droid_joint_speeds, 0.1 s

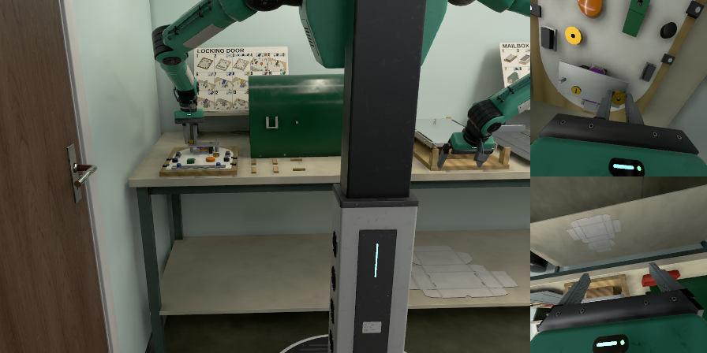R joints -17 75 -70 130 -41 -59 108, 200 -342 94, 59 0 -81, 0 100 0, 110. L joints 55 48 -80 50 82 -63 11, 637 537 70, 0 0 -100, -14 99 0, 24. Torso joints 901. Base. Camera -1178 272 532, 95 -1 -32, -2 -100 -1

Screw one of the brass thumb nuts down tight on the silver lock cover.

[0.00, 0.00, 0.00, 0.00, 0.00, 0.00, 0.00, 0.00, -0.02, 0.00, 0.05, 0.00, -0.03, -0.01, -2.17, 0.87, 0.000, 0.000, 0.000, 0.00]
